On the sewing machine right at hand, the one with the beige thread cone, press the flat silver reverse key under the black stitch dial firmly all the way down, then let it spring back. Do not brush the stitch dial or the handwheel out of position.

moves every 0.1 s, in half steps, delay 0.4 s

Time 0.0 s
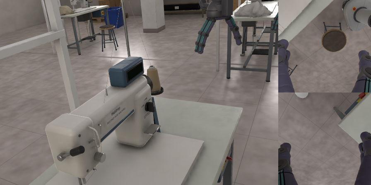C524 R628559506500600500404500472083t500450596i508549597m492549597e676500483 L539541402500600500596500528084t500550596i508451597m492451597e577496443

hold
L497514510506494505500t500496500i500504500m500504500
L490536524518486514500t500493500i500507500m500507500
L484556539526482519500t500490500i500510500m500510500
L479572550527480520500t500489500i500511500m500511500
L476582556528480522500t500490500i500511500m500511500e493508507
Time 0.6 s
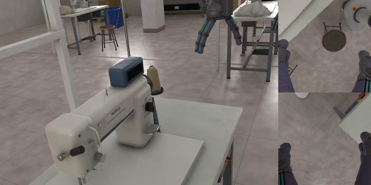C524 R628559506500600500404500472083t500450596i508549597m492549597e676500483 L539542403498600502596501530084t500549596i508451597m492451597e577496443

L476584559528480522500t500492500i500511500m500511500
L475582557527480520500i500511500m500511500
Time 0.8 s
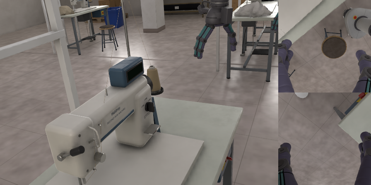C524 R628559506500600500404500472083t500450596i508549597m492549597e676500483 L537548407491599511593505536075t500544596i508457597m492457597e577496443

L475582557527480520500t500495500i500511500m500511500e476510483
L476584559528480522500t500495500i500512500m500512500e466516480
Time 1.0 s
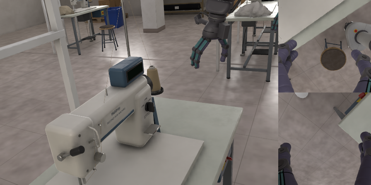C524 R628559506500600500404500472083t500450596i508549597m492549597e676500483 L534557413482596520590508544062t500537596i508464597m492464597e577496443

L476584559528478522500t500493500i500512500m500512500e456526477
L476582559527478520500t500492500i500512500m500512500e448540483
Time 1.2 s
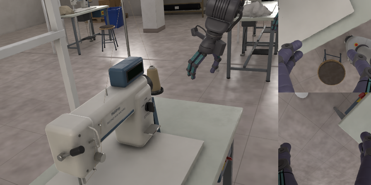C524 R628559506500600500404500472083t500450596i508549597m492549597e676500483 L531566419473592527585510551052t500533596i508470597m492470597e575497443

L475582557527478520500t500492500i500506500m500506500e444558494
L475582557526480523500t500491500i500506500m500506500
